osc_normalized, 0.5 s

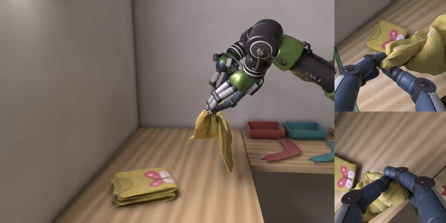R 614 -46 277, 38 -6 -92, -57 -80 -19, 0, tips 0 -1 145, 12 -1 146, -12 7 147. L 570 226 278, 69 -8 -72, -45 -82 -34, 0, tips 0 -4 142, 12 -13 151, -12 -24 144. Base. Camera 443 1049 467, 31 -93 -23, -95 -31 -3

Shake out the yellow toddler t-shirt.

[-0.020, -0.166, 0.361, -0.022, -0.193, 0.044, 1.00, 0.000, -0.006, 0.002, 0.000, 0.000, 0.000, 0.000, 0.000, 0.000, 0.060, -0.121, 0.365, -0.039, -0.182, 0.043, 0.99, 0.000, 0.000, 0.000, 0.000, 0.000, 0.000, 0.000, 0.000, 0.000, 0.000, 0.000, 0.000]
